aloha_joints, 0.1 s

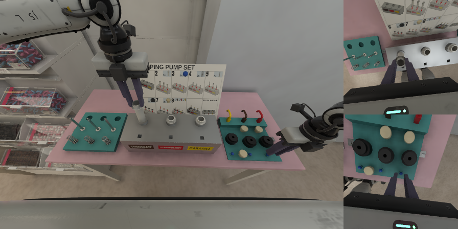R joints 83 93 -101 119 -98 74 -151, 320 -436 30, 0 0 -100, -2 -100 0, 23. L joints 107 34 -93 103 -75 93 -113, 433 128 216, 0 0 -100, -3 -100 0, 29. Torso joints 355. Base. Head 0 52. Camera 145 0 515, 61 0 -79, 0 -100 0
[1.859, 0.602, -1.621, 1.798, -1.313, 1.627, -1.972, 0.23, 1.448, 1.615, -1.761, 2.074, -1.718, 1.296, -2.639, 0.18, 0.355, 0.000, 0.000, 0.000, 0.001, 0.909]

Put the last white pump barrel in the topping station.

[1.810, 0.606, -1.645, 1.823, -1.365, 1.583, -1.960, 0.17, 1.448, 1.615, -1.761, 2.074, -1.718, 1.296, -2.640, 0.18, 0.355, 0.000, 0.000, 0.000, 0.002, 0.909]
